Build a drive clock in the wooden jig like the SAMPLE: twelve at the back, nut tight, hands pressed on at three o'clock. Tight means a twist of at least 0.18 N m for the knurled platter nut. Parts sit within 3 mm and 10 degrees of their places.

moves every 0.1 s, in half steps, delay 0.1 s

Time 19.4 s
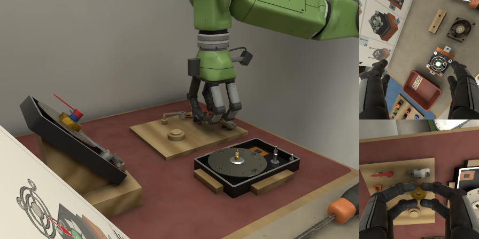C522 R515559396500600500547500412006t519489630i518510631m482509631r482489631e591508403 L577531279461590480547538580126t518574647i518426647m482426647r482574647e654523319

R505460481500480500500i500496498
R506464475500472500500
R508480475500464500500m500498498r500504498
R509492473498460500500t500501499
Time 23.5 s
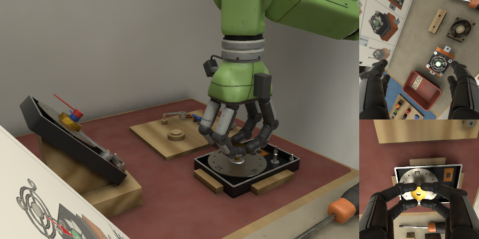C522 R521557359500600500586500551006t519489630i518510631m482509630r482490631e592505390 L577531279461590480547538580126t518574647i518426647m482426647r482574647e654523319

R504508501
R504508501
R502506502
R502504502
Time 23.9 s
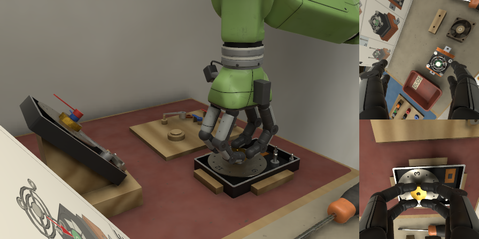C522 R521560359500600500586500551006t519489630i518510631m482509630r482490631e592506390 L577531279461590480547538580126t518574647i518426647m482426647r482574647e654523319

hold
Rt500503498i500495497m500495497r500505497
Ri500494496
Rr500506497
hold
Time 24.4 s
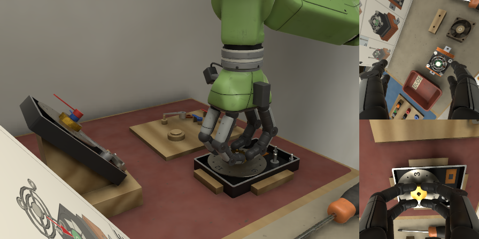C522 R521560359500600500586500551006t518489630i518511631m482510631r482490630e592506390 L577531279461590480547538580126t518574647i518426647m482426647r482574647e654523319

R504500501500508500500m500494497
R504500501500544500500i500493496
R504500501500582500500
R502500502500604500500
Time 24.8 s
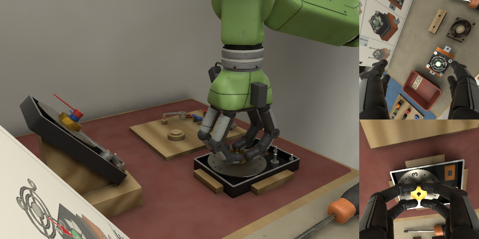C522 R521560359500600500594500533006t518489630i518511631m482510631r482490630e592507390 L577531279461590480547538580126t518574647i518426647m482426647r482574647e654523319

R502500502500608498500
R502500502500610498500
R504500503500610500500e494512497
R504500503500608500500
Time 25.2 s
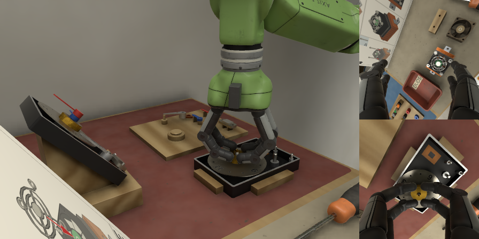C522 R521560359500600500591500458006t518489630i518511631m482510631r482490630e591511390 L577531279461590480547538580126t518574647i518426647m482426647r482574647e654523319

R504500503500608500500
R504500501500608500500
R504500501500610500500
R504500501500610498500
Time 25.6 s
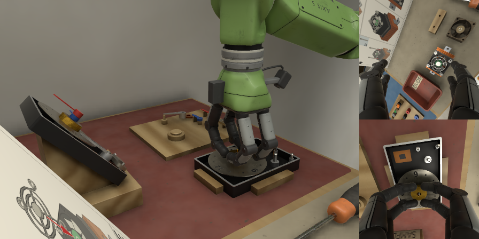C522 R521560359499600500535500406006t518489630i518511631m482510631r482490630e591514390 L577531279461590480547538580126t518574647i518426647m482426647r482574647e654523319

R504500503500608498500
R504500503500608500500
R504500501500608500500
R504500501498608500500
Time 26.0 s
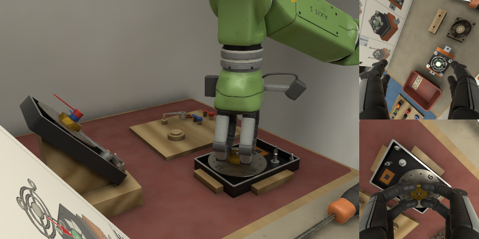C522 R521560359500600500459500409006t518489630i518511631m482510631r482490630e590518389 L577531279461590480547538580126t518574647i518426647m482426647r482574647e654523319

R504500501498608500500
R504500501500608500500e496508499
R504500501500610500500e498498500
R504500501500610500500
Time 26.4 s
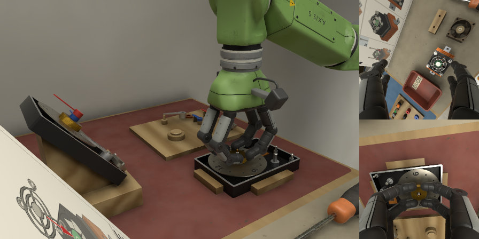C522 R521560360500600500407500463006t518489630i518511631m482510631r482490630e589521389 L577531279461590480547538580126t518574647i518426647m482426647r482574647e654523319

R504500501500602500500
R504500501500564500500
R504500501500524500500
hold
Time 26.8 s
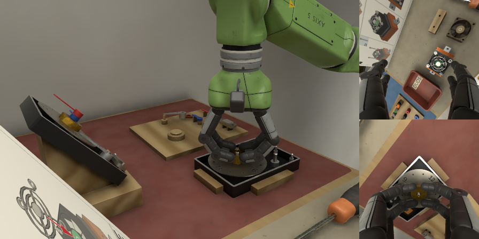C522 R521560360500600500402500520006t518489630i518511631m482510631r482490630e588522389 L577531279461590480547538580126t518574647i518426647m482426647r482574647e655523319

R504500501500500502500
hold
hold
R504500501500498500500m500495497
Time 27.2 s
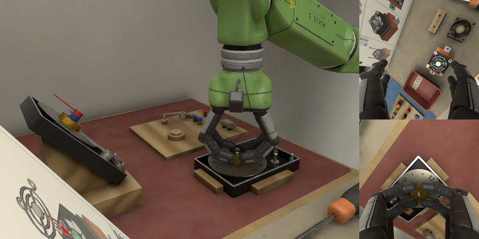C522 R521560360500600500402500521006t518489630i518511631m482510631r482490630e588523389 L577531279461590480547538580126t518574647i518426647m482426647r482574647e655523319

R504500501500494500500t500501499i500497498m500498498r500503498
R504500499500482500500t500496500i500503499m500504499r500496499e502490500 Le498500500
R504500499500464500500t500492501i500508499m500509500r500492500
R504498501500432500500t500492502i500508500m500510501r500491501
R502496500500402500500t500496501i500507501m500509501
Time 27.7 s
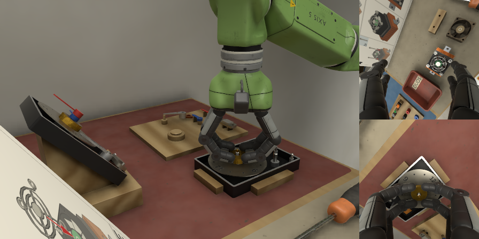C522 R521561360500600500400500509012t519485630i518513630m482512630r482487630e589521389 L577531279461590480547538580126t518574647i518426647m482426647r482574647e654523319

R502498500500386500500t500499500i500503501m500504501
R502498500498384500500m500501500r500499500
R502496500498384500500m500499500
R504498501500384500500
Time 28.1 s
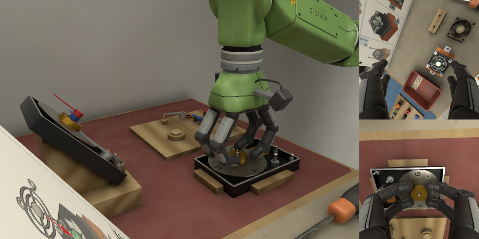C522 R521561359500600500421500438022t519481631i518519631m482520631r482481631e589518389 L577531279461590480547538580126t518574647i518426647m482426647r482574647e654523319

R504498501500384502500
R504498501500384502500e504476501 Le498500500
R502496500500384500500
R502496500500384500500
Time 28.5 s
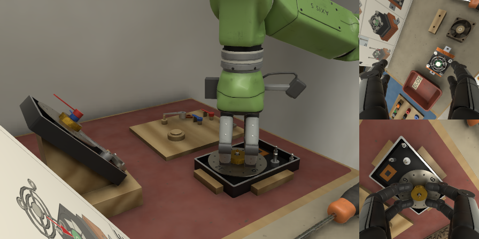C522 R521561360500600500493500400022t519481631i518519631m482519631r482481631e591515390 L577531279461590480547538580126t518574647i518426647m482426647r482574647e654523319

R502498500500384500500
R504498501500384500500
R502496500500384502500
R502498500500384502500
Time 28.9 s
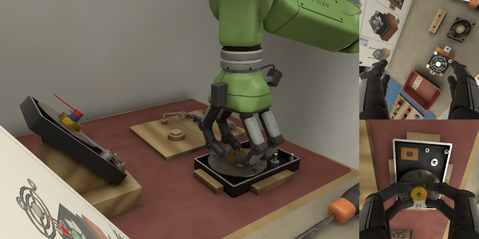C522 R521560360501600500569500428022t519481631i518519631m482519631r482481631e591510390 L577531279461590480547538580126t518574647i518426647m482426647r482574647e654523319

R504498501500384500500e502474500 Le498500500
R504498501500386500500
R502496500500384500500
R502496500500384500500e498492500
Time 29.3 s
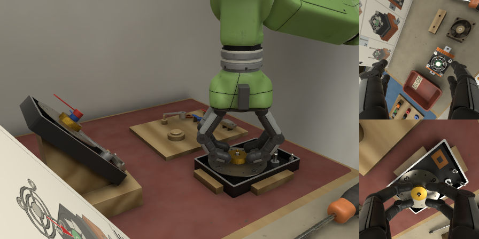C522 R521560360500600500600500502022t519481631i518519631m482519631r482481631e592505390 L577531279461590479547538579126t518574647i518426647m482426647r482574647e654523319

R502496500500384502500
R504498501500384502500e500502500
R504498501500384500500
R504498501500384500500e496502499
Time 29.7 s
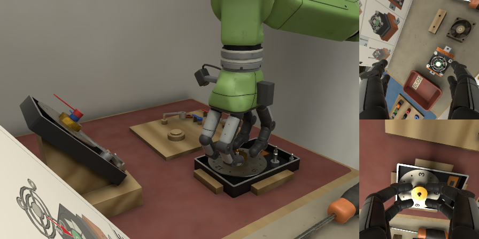C522 R521560359500600500566500575022t519481631i518519631m482519631r482481631e592504391 L577531279461590479547538580126t518574647i518426647m482426647r482574647e654523319

R502496500500384500500
R502498500500384500500e498504500 Le498498498
R502496500498384500500
R504498501498392500500e498504500 Le500496500
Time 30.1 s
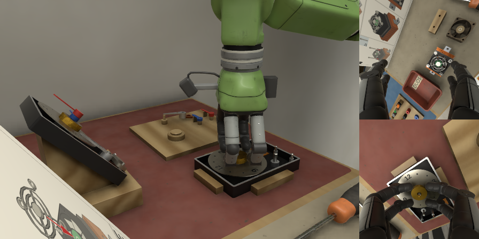C522 R521560359500600500488500599022t519481631i518519631m482519631r482481631e592504390 L577531279461590480547538580126t518574647i518426647m482426647r482574647e654524319

R504498503500430500500
R502498500500472500500
R502498500
hold
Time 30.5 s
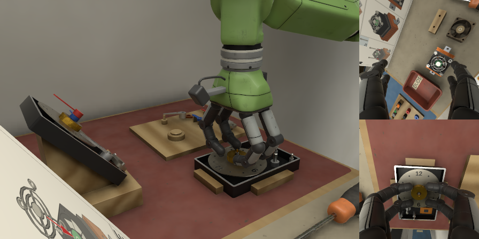C522 R521560360500600500440500580022t519481631i518519631m482519631r482481631e592504390 L577531279461590480547538579126t518574647i518426647m482426647r482574647e654523319

Rt500503500i500497500m500497500r500503500
R504498501500500502500t500505500i500495500m500495500r500505500
R504498501500498502500i500495500m500495500
Rt500504500i500495500m500495500r500505500
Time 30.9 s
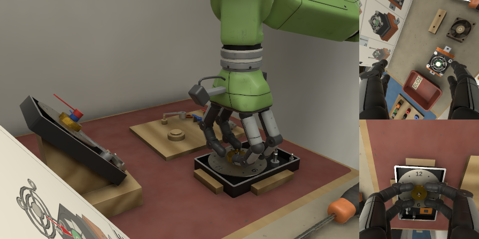C522 R521560360500600500440500580016t519485631i518516631m482516631r482484631e592504391 L577531279461590480547538580126t518574647i518426647m482426647r482574647e654523319

Rt500503500i500495500m500496500r500504500
Rt500503500m500497500
R502498500500506500500t500500498i500497498m500497498r500503498
R502498500500544500500t500504497i500492496m500492496r500508496
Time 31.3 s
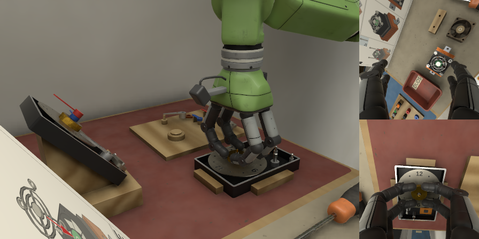C522 R521560360500600500440500580007t519488631i518511631m482512631r482488631e592504391 L577531279461590480547538580126t518574647i518426647m482426647r482574647e654523319

R502498500500584500500t500506496i500489494m500488494r500511494
R504498501500606500500
R504498501500612500500t500504498i500492495m500491495r500509495
R502498500500612500500t500504498i500493496m500493496r500508496
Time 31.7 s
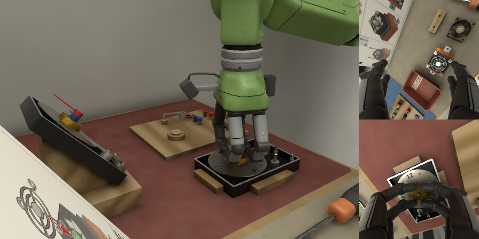C522 R521560360500600500494500600005t519489629i518510630m482510630r482489630e592507391 L577531279461590480547538580126t518574647i518426647m482426647r482574647e654523319

R502498500500612500500t500503499i500495497m500495497r500506497
R502498500500612500500t500502500i500496498m500496498r500505498
R502498500500610500500i500497498m500497498r500504498
R502498500500610500500t500501500i500498499m500498499r500503499
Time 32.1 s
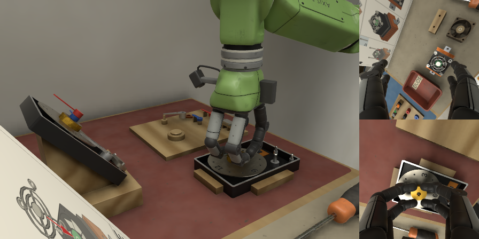C522 R521560360500600499568501574005t519490630i518510630m482510630r482489630e591511390 L577531279461590480547538580126t518574647i518426647m482426647r482574647e654523319

R504498501500612498500i500499499
R504498501500612498500t499500500m500499499r500502499
R502498500500610500500
R502498500502610500500i500499499
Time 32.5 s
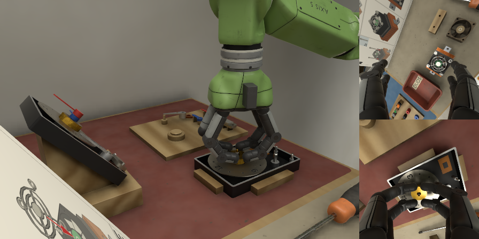C522 R521560360500600500600500503005t518490630i518510631m482511631r482489630e590515390 L577531279461590480547538580126t518574647i518426647m482426647r482574647e654523319

R504498501500612500500r500501500
R504498501500612500500m500499500
R502498500500612500500
R502498500500610500500i500500499
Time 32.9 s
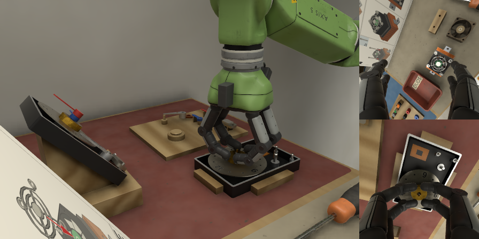C522 R521560359500600500572500431005t518490630i518510630m482511631r482489630e590519390 L577531279461590480547538580126t518574647i518426647m482426647r482574647e654523319

R504498501500610500500e492506497
R504498501500610500500t500499501e494498499
R504498501500612500500e496496499
R504498501500612500500t500499500e496500499
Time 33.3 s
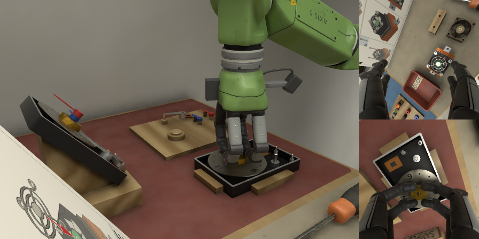C522 R521560359500600500501500400005t518489630i518511630m482511631r482490631e589521389 L577531279461590480547538580126t518574647i518426647m482426647r482574647e654523319

R504500501498612500500i500499500e496498499
R504500501498610500500
R504498501500612500500i500500501m500501500r500499500e496500499 Le500500500
R504500501500612500500m500500499e496498499
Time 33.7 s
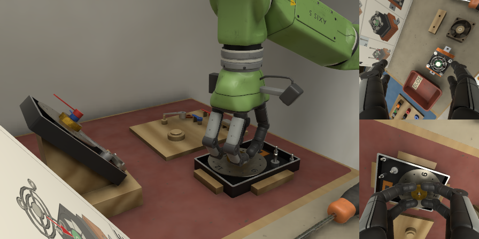C522 R521560360500600500429500429007t518489630i518511631m482511631r482490631e589521389 L577531279461590480547538580126t518574647i518426647m482426647r482574647e654523319

R504500501500612500500m500500499e496498499
R504498501500612500500m500499500
R504498501500604500500m500500501e494508497
R504498501500566500500
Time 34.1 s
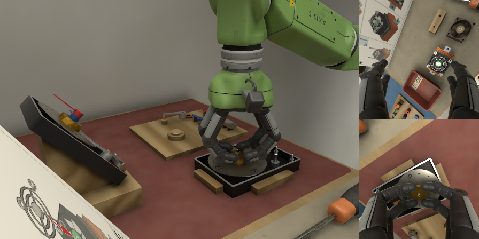C522 R521560359500600500400500502006t518489630i518511631m482511630r482489630e589521389 L577531279461590480547538580126t518574647i518426647m482426647r482574647e654523319

R504498501500526500500
Rm500499500
hold
Rt500497500i500504499m500502499r500496500
Rt500492500i500510499m500508499r500490500
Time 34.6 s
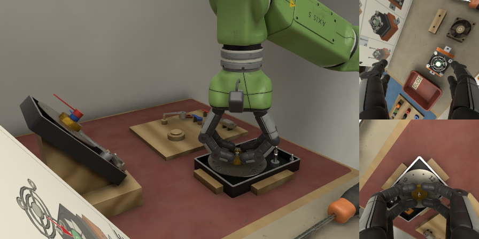C522 R521560359500600500402500521007t518488630i518511631m482512631r482489631e588522389 L577531279461590480547538580126t518574647i518426647m482426647r482574647e654523319

R502500502500496502500i500511499m500509499r500492500
R502498502500484502500i500507500m500507500r500495500
R502498500500468500500i500501500m500502500r500499500
R502496500500436500500i500499501
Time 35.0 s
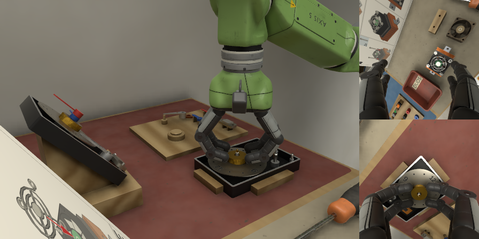C522 R521561360500600500401500514024t518481630i518521630m482520630r482481631e589522389 L577531279461590480547538580126t518574647i518426647m482426647r482574647e654523319

R502496500500408500500
R504498501500394500500
R504498501500392500500i500499500
R502498500500392500500e504476501 Le498500500
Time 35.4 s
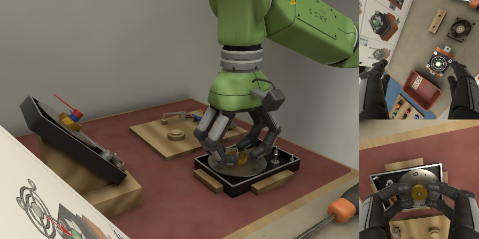C522 R521561360500600500413500451023t518480630i518520631m482519630r482481631e589520389 L577531279461590480547538580126t518574647i518426647m482426647r482574647e654523319

R502498500500392500500
R504498501500392500500
R504498501500392500500
R502498500500392500500
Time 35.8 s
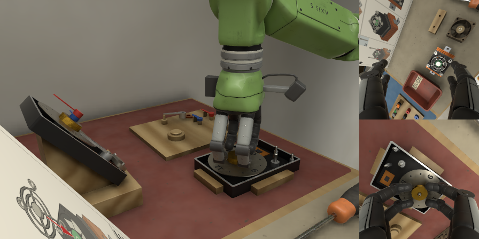C522 R521561360500600500472500404023t518480630i518519631m482519630r482481631e590515390 L577531279461590479547538580126t518574647i518426647m482426647r482574647e654523319

R502496500500392500500
R504498501500392500500
R504498501500392500500
R504498501500392500500e502476500 Le498498498
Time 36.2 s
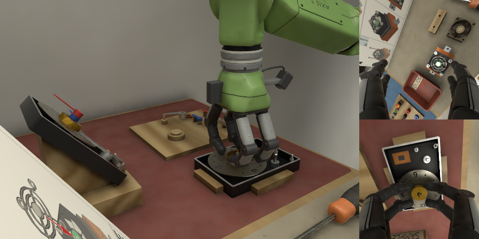C522 R521561360500600500547500412023t518480630i518519631m482519630r482481631e591512390 L577531279461590480547538580126t518574647i518426647m482426647r482574647e654523319

R502498500500392502500
R502498500498392500500
R502498500500392500500
R502496500500392500500
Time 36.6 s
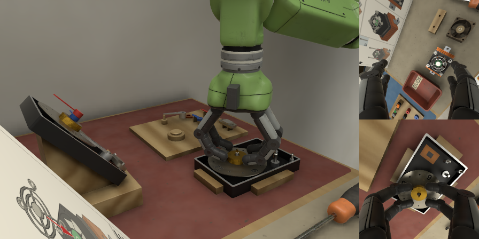C522 R521561360501600500595499470023t518480630i518519631m482519630r482481631e592508390 L577531279461590480547538580126t518574647i518426647m482426647r482574647e654523319

R504498501500392500500
R504496501500392502500
R504498501500392502500
R502498500500392500500e498498500
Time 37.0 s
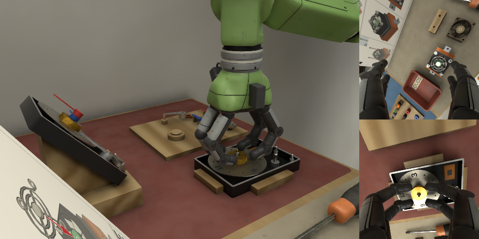C522 R521560360500600500589500546023t518480630i518519631m482519630r482481631e592504391 L577531279461590480547538580126t518574647i518426647m482426647r482574647e654523319

R502498500500392500500
R502498500500392500500e496506499 Le498498498
R502496500500392500500
R504498501500392500500e498502500
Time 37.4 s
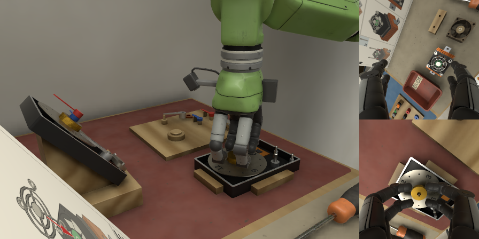C522 R521560360500600500531500595023t518480630i518519631m482519630r482481631e592504390 L577530279461590480547538580126t518574647i518426647m482426647r482574647e654524319

R504498501498390500500
R504498501498390500500e498504500 Le498498498
R502498500500400500500
R502498500500436500500
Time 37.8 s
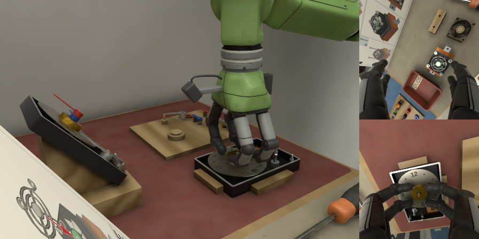C522 R521560360500600500456500590023t518480630i518519631m482519630r482481631e592504391 L577531279461590480547538580126t518574647i518426647m482426647r482574647e654524319

R502498500500474500500
hold
hold
R504498501500500502500t500503500i500497500m500498500r500503500
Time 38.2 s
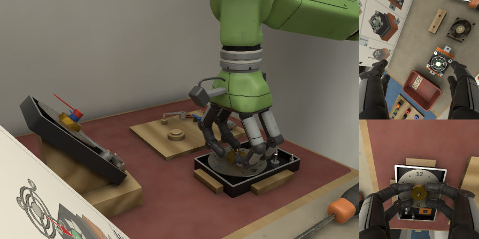C522 R521560360500600500439500579023t518480630i518519631m482519630r482481631e592503390 L577531279461590480547538580126t518574647i518426647m482426647r482574647e654524319

R504498501500498502500t500505500i500495500m500496500r500505500
R504498501500498500500i500495500m500496500r500505500
Rt500503501i500495500m500496501r500505500
Rt500503501i500496500m500496501r500505500
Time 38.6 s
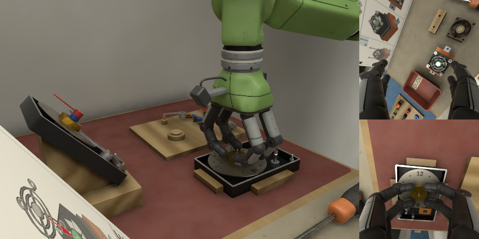C522 R521560360500600500438500579014t518485630i518515631m482516630r482485631e592503391 L577531279461590480547538580126t518574647i518426647m482426647r482574647e654524319

R502498500500508500500m500496500r500503500
R502498500500544500500t500499499m500499499
R502498500500584500500t500502498i500495498m500495498r500505498
R504498501500606500500t500505496i500491495m500491495r500509495
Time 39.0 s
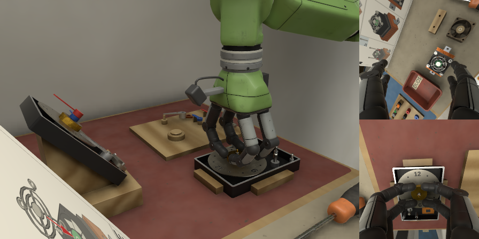C522 R521560360500600500455500590009t518487630i518511631m482512630r482489631e592504390 L577531279461590480547538580126t518574647i518426647m482426647r482574647e654524319

R504498501500610500500t500508496i500487493m500488494r500513493
R504498501500612500500r500512493
R504498501500612500500i500488494r500512494
R502498500502612500500t500505498i500490495m500491496r500510495
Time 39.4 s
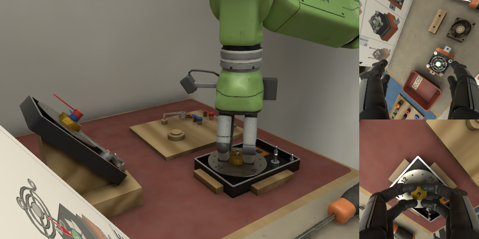C522 R521560360500600500533500595006t519489629i518510631m482510630r482489631e591508390 L577531279461590480547538580126t518574647i518426647m482426647r482574647e654524319

R502498500502610500500t500504498i500492495m500492496r500508495
R502500500500610500500t500503499i500494496m500494497r500507496
R502500500500612500500i500495497m500496498r500505497
R502500500500612500500t500502500i500496498r500504498
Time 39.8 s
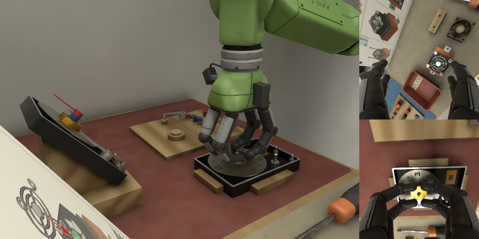C522 R521560360500600500590500543006t519489630i518511631m482510630r482489631e591512390 L577531279461590480547538580126t518574647i518426647m482426647r482574647e654524319

R502500500502612500500t500501500i500497498m500498499r500503498
R502500500500610500500i500498499r500502499
R502500500500610500500m500499499
R504500503500610500500t499500500i500499499r500501499
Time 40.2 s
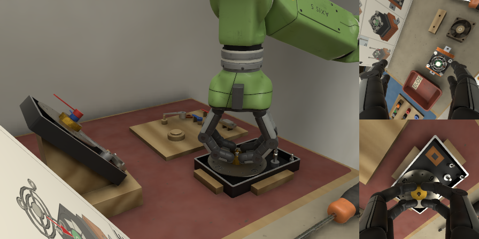C522 R521560359500600500594500465006t519489630i518511631m482510630r482489631e590516390 L577531279461590480547538580126t518574647i518426647m482426647r482574647e654524319

R504500503500612500500m500499500
R504500501500612500500
R504500501500612500500t500501500i500496499m500498499r500503499e494508497
R504500501500610500500m500497499r500504499
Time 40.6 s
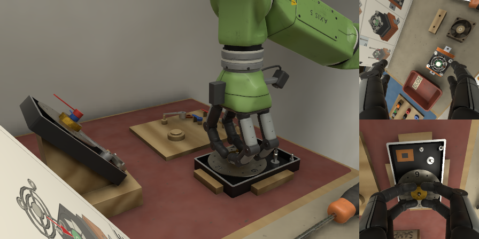C522 R521560359500600500540500409006t518489630i518511631m482511630r482489631e589520389 L577531279461590480547538580126t518574647i518426647m482426647r482574647e654524319

R504500503500610500500i500495498r500505498e494502499
R504500503500612500500r500504498e496500499
R504500501498612500500i500496498e496498499
R504500501498610500500m500498500r500503499
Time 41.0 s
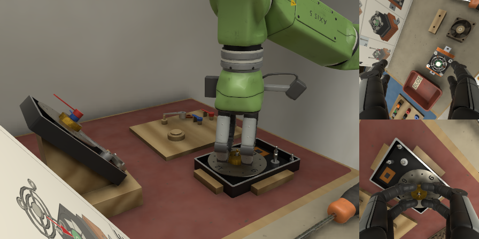C522 R521560359500600500463500407006t518489630i518511631m482511630r482490631e589521389 L577531279461590480547538579126t518574647i518426647m482426647r482574647e654523319

R504500501500610500500i500497499e498500500 Le498500498
R504500501500612500500t500499500r500502499e500496500
R504500501500612500500
R504500501500612500500m500499499
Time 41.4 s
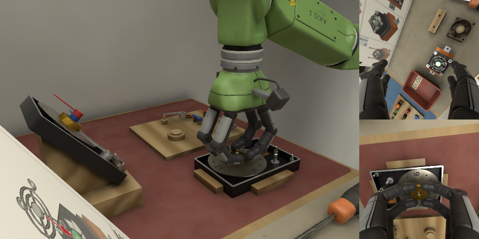C522 R521560359500600500408500462006t518489630i518511631m482511631r482489631e589521389 L577531279461590480547538580126t518574647i518426647m482426647r482574647e654523319

R504500501500604500500i500499499r500501499
R504500501500568500500t500501500i500500499m500501500r500500499
hold
hold
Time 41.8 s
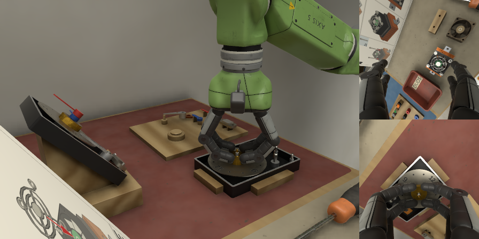C522 R521561360500600500402500520007t518489630i518511631m482511630r482489631e588523389 L577531279461590480547538580126t518574647i518426647m482426647r482574647e654523319

Rr500499500
Rt500497501i500503500m500503501r500496500
Rt500491500i500509500m500508500r500490500
R504498501500496500500t500491500i500510500r500490500
R502498500500484500500t500495500i500507500r500494500
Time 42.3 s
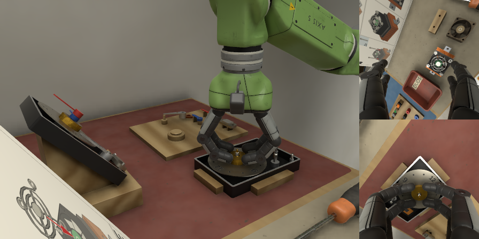C522 R521561359500600500402500520017t518483631i518516630m482516631r482484630e588524389 L577531279461590480547538580126t518574647i518426647m482426647r482574647e654523319

R502496500500466500500i500502500r500499500
R502496500500434500500i500499500e504484501 Le498498498
R504498501500404500500
R504498501498388500500
